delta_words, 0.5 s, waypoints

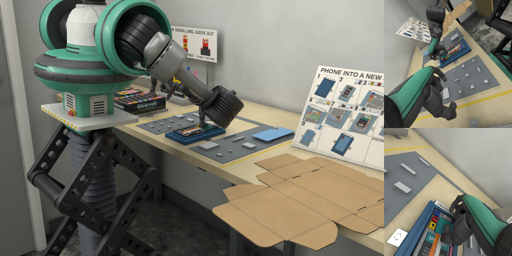R 69 501 1506, 7 100 6, 76 -10 64, 21, tips 15 22 105, 16 74 107, 6 44 74, -10 40 66, -21 38 58. L -131 424 1658, 1 100 1, -76 0 65, 40, tips 15 -10 115, 15 -85 116, 7 -44 74, -9 -40 65, -21 -39 59. Base. Camera 522, 0 32 95, 100 1 0

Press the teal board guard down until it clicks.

R right 4 near 2 tipright 1 open 5t504494504i500501500m500500500r500500500l500501501 L right 2 down 1 away 2 tipaway 0 open 1t500501500i500500500m500500500r500500500l500500500 B500500500
